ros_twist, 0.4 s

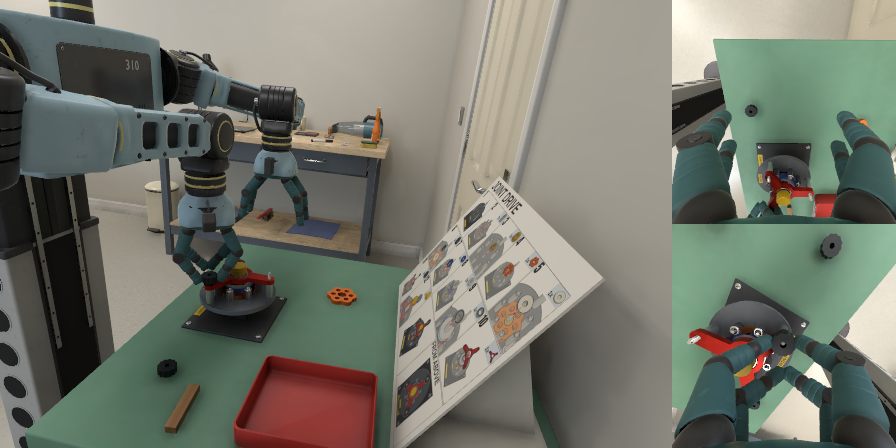R 331 -72 97, 0 0 -100, -83 -56 0, 19, tips 19 -18 130, 19 18 131, -19 5 126, -19 -6 126. L 357 144 135, 0 0 -100, 100 5 0, 110, tips 19 63 131, 19 -63 131, -19 -63 132, -19 63 132. Base. Camera 647 -584 403, -20 92 -34, 97 24 9

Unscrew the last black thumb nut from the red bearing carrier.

right_twist: {linear: {x: -0.018, y: -0.035, z: -0.001}, angular: {x: -0.02, y: 0.00, z: 2.16}}
right_gripper: {position: 0.005}
right_thumb: {thumb_x: -0.002, thumb_y: -0.014, thumb_z: 0.007}
right_index: {index_x: 0.003, index_y: 0.021, index_z: 0.012}
right_middle: {middle_x: 0.000, middle_y: 0.018, middle_z: 0.012}
right_ring: {ring_x: 0.000, ring_y: -0.017, ring_z: 0.011}
left_twist: {linear: {x: 0.001, y: 0.000, z: -0.006}, angular: {x: 0.00, y: 0.00, z: 0.00}}
left_gripper: {position: 0.073}
left_thumb: {thumb_x: 0.000, thumb_y: -0.037, thumb_z: -0.010}
left_index: {index_x: 0.000, index_y: 0.032, index_z: -0.003}
left_middle: {middle_x: 0.000, middle_y: 0.034, middle_z: -0.004}
left_ring: {ring_x: 0.000, ring_y: -0.030, ring_z: -0.002}
cmd_vel: {linear: {x: 0.000, y: 0.000}, angular: {z: 0.000}}
